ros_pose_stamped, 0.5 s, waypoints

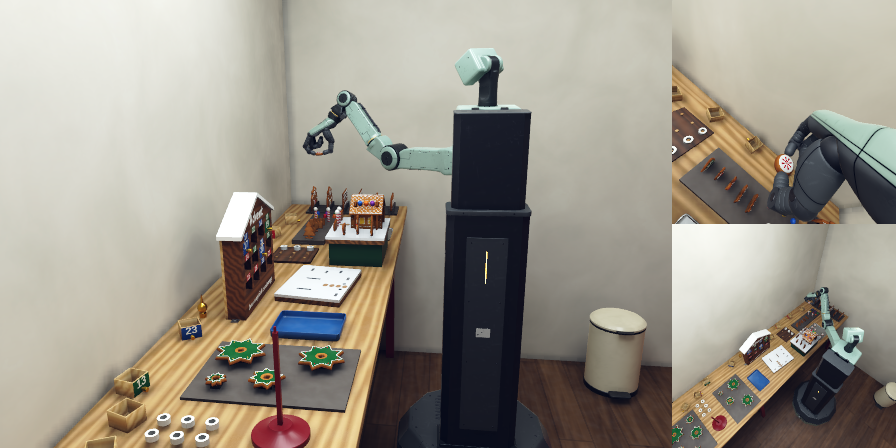R 460 657 1203, 0 0 -100, -9 100 0, 16, tips 22 32 129, 23 81 130, 8 53 80, -13 50 71. Base. Camera -1992 180 1611, 95 16 -28, 16 -99 -2
pose: {position: {x: 0.4597, y: 0.6569, z: 1.2033}, orientation: {x: -0.046, y: 0.999, z: -0.001, w: 0.001}}
gripper: {position: 0.0163}
thumb: {thumb_x: 0.0223, thumb_y: 0.0317, thumb_z: 0.1285}
index: {index_x: 0.0229, index_y: 0.0808, index_z: 0.1302}
middle: {middle_x: 0.0079, middle_y: 0.0533, middle_z: 0.0800}
ring: {ring_x: -0.0134, ring_y: 0.0501, ring_z: 0.0710}
base: {forward: 0.0000, left: 0.0000, turn_left: 0.000}

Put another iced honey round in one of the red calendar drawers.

pose: {position: {x: 0.4555, y: 0.6476, z: 1.2257}, orientation: {x: -0.065, y: 0.998, z: 0.002, w: 0.001}}
gripper: {position: 0.0136}
thumb: {thumb_x: 0.0225, thumb_y: 0.0324, thumb_z: 0.1286}
index: {index_x: 0.0229, index_y: 0.0784, index_z: 0.1295}
middle: {middle_x: 0.0079, middle_y: 0.0528, middle_z: 0.0801}
ring: {ring_x: -0.0133, ring_y: 0.0495, ring_z: 0.0712}
base: {forward: -0.0003, left: 0.0000, turn_left: 0.000}
